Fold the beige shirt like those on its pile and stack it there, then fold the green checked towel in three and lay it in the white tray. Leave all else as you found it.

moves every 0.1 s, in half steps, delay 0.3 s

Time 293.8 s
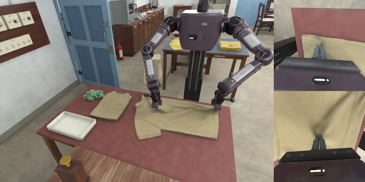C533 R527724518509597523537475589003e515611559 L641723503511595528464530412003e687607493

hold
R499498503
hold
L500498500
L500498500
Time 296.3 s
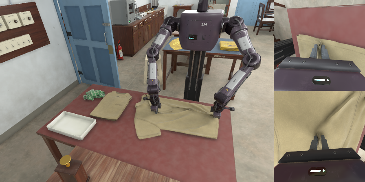C533 R526728516511596527537471588019e523613553 L640728496517589542466546418024e672612493

hold
R501494504 L501496502500500500503
R500476500 L497480497
R499460496500500500504 L495462491
R497452497 L495454487
R497456497 L496458489
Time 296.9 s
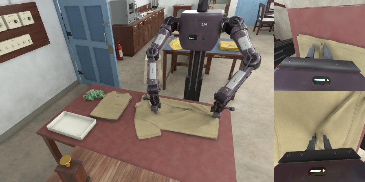C533 R526726515511596527537471588026e521612554 L639726496517589542466546418029e673611492

R499472498 L498474494
L500492500500500500503
hold
hold
hold
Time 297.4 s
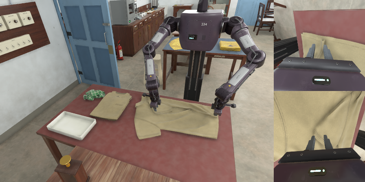C533 R525717514511596527537471588030e516608555 L638718493517589542466545418029e675607490

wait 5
L501498504
hold
hold
hold
R496492495496492501500 L498492494498500501500
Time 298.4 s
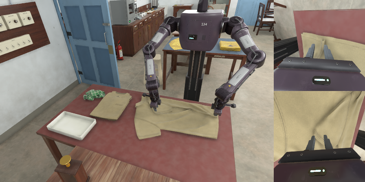C533 R525718514511596527537471588030e516608555 L638718494517589542466545418032e675607490

R489486487494486502504 L493486488496500501500
R486484480494482502500 L492484484494500502500
R485482478494480502506 L493482481494500502503
R484480474495478504500 L492480477494500502500e493484492
R482480475495478504503 L492480477492500503504e492482490
R481478471492476503500 L489478476492500503500
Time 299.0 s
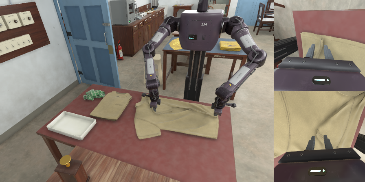C533 R523715510507597525527474593034e516606553 L637715490516590540466543416032e676605489

R478476470491472503503 L488478474492500503506
R479474465491470503500 L487476471492500503500
R476474464491472505503 L487474471491500503500
R477472462491470505500 L486472469491500503500
R477472462491468503503 L486472469491500503504
